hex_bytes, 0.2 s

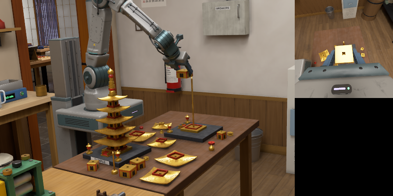R 156 303 1861, 42 72 56, 80 0 -59, 55. Base. Camera 631, -1 22 98, 100 6 0

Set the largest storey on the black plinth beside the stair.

8B08078AD80A8017F8965800800800
